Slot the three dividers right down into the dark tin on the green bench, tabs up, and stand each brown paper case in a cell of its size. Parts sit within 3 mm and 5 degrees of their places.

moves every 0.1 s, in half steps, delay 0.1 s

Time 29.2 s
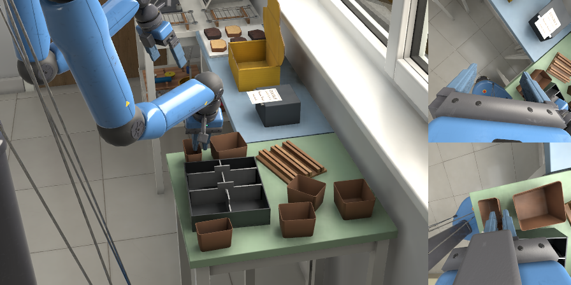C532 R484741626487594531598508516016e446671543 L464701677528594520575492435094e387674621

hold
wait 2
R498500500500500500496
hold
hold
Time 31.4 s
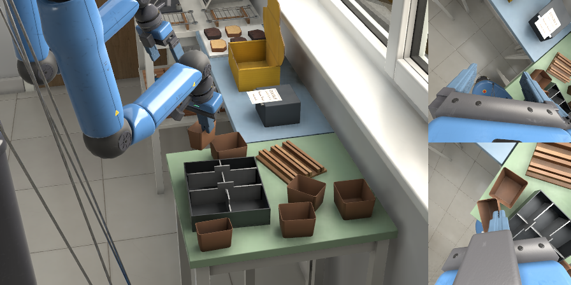C532 R491724620513594531582508443002e440673535 L464701677528594520575492435094e387674621

R545500459500566500500
R543500457498566500500
R543500455498564500500
R541500457500562500500
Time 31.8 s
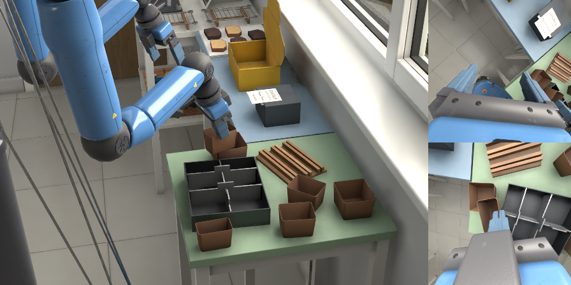C532 R501723610526594521544508411002e440673533 L464701677528594520575492435094e387674621

R534506462500544500500
R528510470500524500500
R516506482500510498500
hold
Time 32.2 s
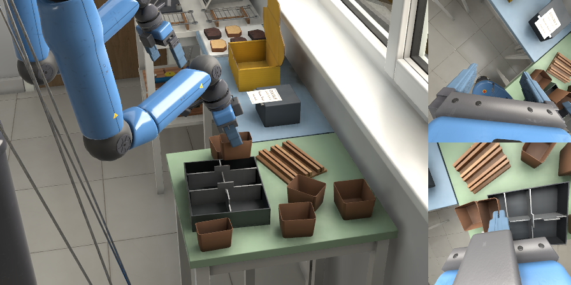C532 R509725602531594511512508401002e441673533 L464701677528594520575492435094e387674621

hold
hold
R500516502
R500532502
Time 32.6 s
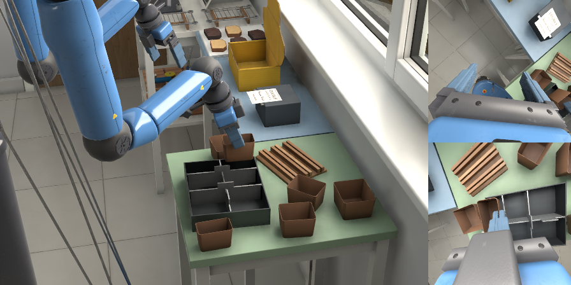C532 R510725601532594511511508401002e440673533 L464701677528594520575492435094e387674621

R498546500
R498554500
R498548500
R500536500
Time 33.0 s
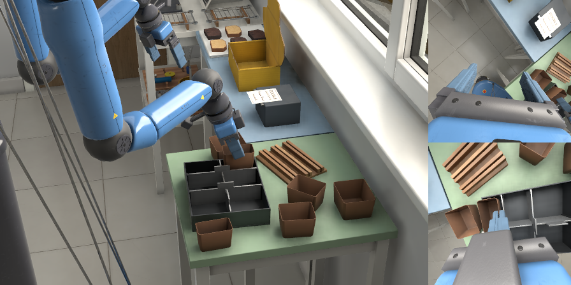C532 R509734602532594511511507401002e441673533 L464701677528594520575492435094e387674621

R500524500
R500516498
hold
hold
